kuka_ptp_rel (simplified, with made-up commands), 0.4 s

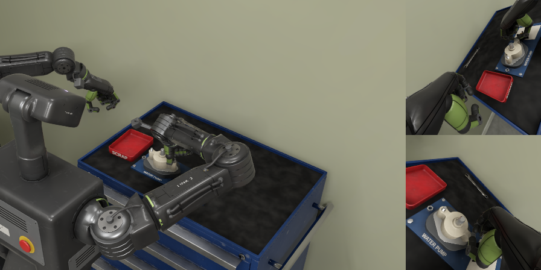R joints 107 28 -108 107 66 -65 77, 511 -48 1021, -1 -1 -100, 98 18 -2, 1, tips 18 35 106, 18 59 107, 6 43 69, -10 41 61, -21 40 56. L joints 115 62 -103 108 95 -59 15, 494 228 1103, -1 -1 -100, -84 54 0, 11, tips 18 -29 106, 18 -65 108, 7 -44 74, -10 -40 66, -21 -39 59. Torso joints 445. Base. Camera -595 -804 2111, 69 41 -59, 55 -84 6

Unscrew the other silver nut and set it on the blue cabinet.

R: PTP_REL {A1 -3.41, A2 5.59, A3 2.48, A4 -6.30, A5 21.08, A6 16.35, A7 -51.39}
R: GRIP(0.0)
R: SET_thumb({thumb_x -0.3, thumb_y 2.4, thumb_z -0.8})
R: SET_index({index_x 0.0, index_y -2.8, index_z -0.8})
R: SET_middle({middle_x 0.0, middle_y 1.2, middle_z -2.1})
R: SET_ring({ring_x -0.9, ring_y -0.1, ring_z -1.9})
R: SET_little({little_x 0.4, little_y 1.0, little_z -3.4})
L: PTP_REL {A1 -0.05, A2 0.15, A3 -0.04, A4 0.14, A5 -0.08, A6 0.10, A7 -0.01}
L: GRIP(10.9)
SET_torso({t1 0.8})
